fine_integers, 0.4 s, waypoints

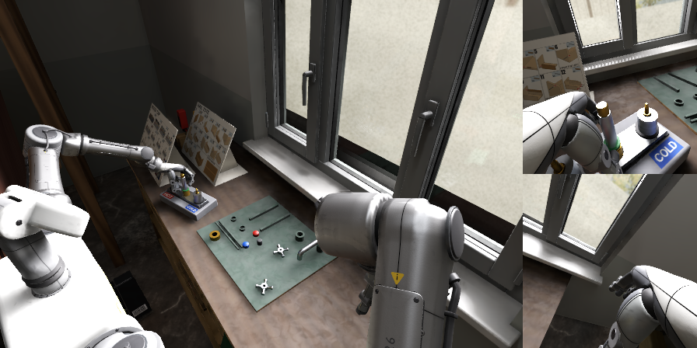R 455 -480 1224, 0 1 -100, 88 -48 0, 104, tips 9 -10 133, 25 112 135, 7 113 135, -11 113 131. L 592 485 866, 2 -41 -91, -99 9 -7, 19, tips 16 -26 123, 17 -76 123, 7 -47 79, -11 -44 70. Base. Camera 101 -566 1690, 55 61 -57, 71 -70 -5
45450,-48021,122409,-26940,-16067,-72,10370,876,-996,13308,2489,11224,13492,652,11268,13535,-1136,11307,13135,59209,48516,86631,18965,-21108,4786,1949,1556,-2576,12266,1748,-7587,12333,668,-4704,7875,-1090,-4395,6975,0,0,0

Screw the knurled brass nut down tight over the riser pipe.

45444,-48068,122395,-26932,-16061,-82,10370,877,-993,13309,2491,11221,13493,655,11266,13535,-1140,11305,13136,59209,48516,88031,18940,-21187,4607,1950,1552,-2561,12265,1751,-7599,12324,668,-4706,8009,-1090,-4308,7111,13,24,1
